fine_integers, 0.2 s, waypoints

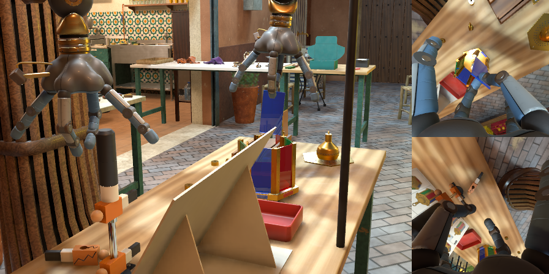R 416 -427 238, 0 0 -100, -25 97 0, 35, tips 0 -27 179, 146 0 157, 0 27 179, -146 0 158. L 632 127 274, -9 -2 -100, -14 99 -1, 0, tips 0 9 178, 116 0 177, 0 -8 178, -116 0 177. Base. Camera 1033 -1124 474, -43 87 -24, 90 44 -2
41610,-42711,23810,-3990,31147,-17,3453,0,-2706,17872,14587,2,15746,24,2707,17903,-14578,2,15756,63194,12656,27426,2088,-30477,263,0,0,881,17764,11647,4,17664,-8,-800,17778,-11590,0,17725,0,0,0

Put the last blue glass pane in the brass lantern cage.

41642,-42773,23767,-4107,31099,19,3443,0,-2565,17809,14479,2,15855,23,2656,17821,-14623,2,15749,63418,12660,26845,2106,-30508,87,0,0,-1337,16165,11719,4,17652,-6,2414,15187,-11644,0,17677,-21,-30,0
